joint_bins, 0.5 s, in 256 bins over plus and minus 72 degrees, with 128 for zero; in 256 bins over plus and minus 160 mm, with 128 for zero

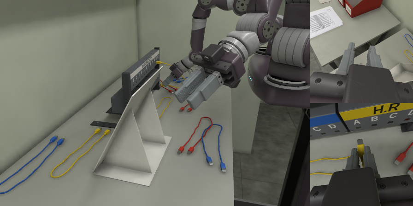R joints 15 54 16 106 -18 -39 2, 544 -275 96, 68 2 -73, 3 -100 0, 14. L joints 55 -1 20 134 -9 -31 4, 320 525 364, 55 64 -53, 76 -65 -1, 29. Torso joints 789. Base. Camera 263 987 563, 24 -88 -41, -97 -26 -1

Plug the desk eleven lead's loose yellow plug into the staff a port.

127 130 128 125 132 129 128 1 128 128 128 128 128 128 128 78 128 128 128 128
